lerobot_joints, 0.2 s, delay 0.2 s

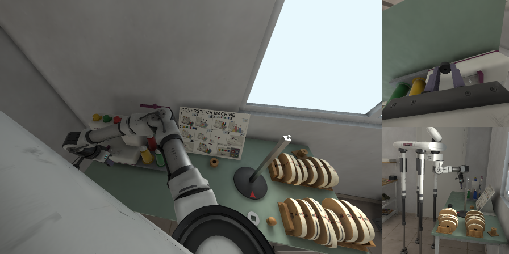R joints -44 92 -104 83 -94 80 -65, 327 583 864, 15 3 -99, -23 97 0, 27. Torso joints 687. Base. Head 29 46. Camera 241 39 1480, 61 33 -72, 48 -88 0
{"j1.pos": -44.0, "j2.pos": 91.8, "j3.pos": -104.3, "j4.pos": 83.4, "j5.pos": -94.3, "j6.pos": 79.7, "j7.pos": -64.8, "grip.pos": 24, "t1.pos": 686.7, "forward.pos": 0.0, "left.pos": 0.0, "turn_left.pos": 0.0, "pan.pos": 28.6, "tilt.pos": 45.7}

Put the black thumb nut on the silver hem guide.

{"j1.pos": -44.8, "j2.pos": 92.5, "j3.pos": -102.8, "j4.pos": 75.1, "j5.pos": -93.3, "j6.pos": 78.1, "j7.pos": -89.5, "grip.pos": 15, "t1.pos": 686.6, "forward.pos": 0.0, "left.pos": 0.0, "turn_left.pos": 0.0, "pan.pos": 28.6, "tilt.pos": 45.7}
